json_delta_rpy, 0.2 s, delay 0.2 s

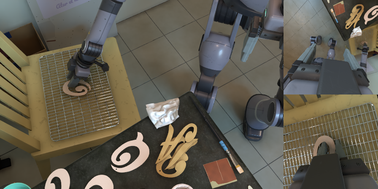R 231 -675 454, 25 -47 -85, -89 -46 0, 30. L 396 -77 1022, 0 0 -100, 0 -100 0, 94. Camera 805 -222 1515, -48 -14 -87, -25 97 -1

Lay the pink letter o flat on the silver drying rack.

{"right": {"position": {"x": -5.1, "y": 7.2, "z": 37.7}, "grip": 0.33}}
